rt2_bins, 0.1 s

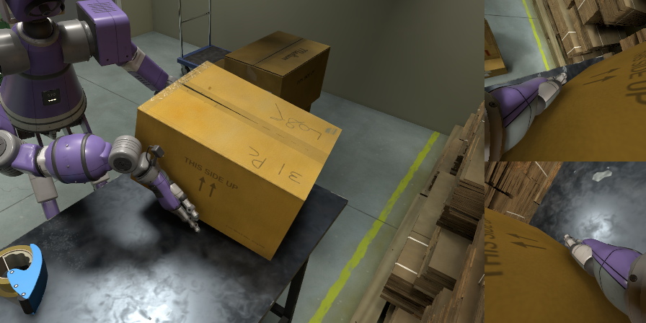R 613 202 89, -2 93 -37, 61 -28 -74, 5, tips 55 104 74, 26 142 99, 7 106 124, -8 88 119. L 504 404 90, 75 -54 -37, -14 -68 72, 28, tips 55 -104 74, 27 -144 97, 4 -148 107, -17 -135 105. Camera 1270 -192 788, -62 50 -61, 59 81 7

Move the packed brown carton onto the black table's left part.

0 128 128 128 128 128 128 232 128 128 128 128 128 128 129 136 126 130 133 128 128 128 128 128 128 128 182 128 128 128 128 128 128 128 128 128 128 127 127
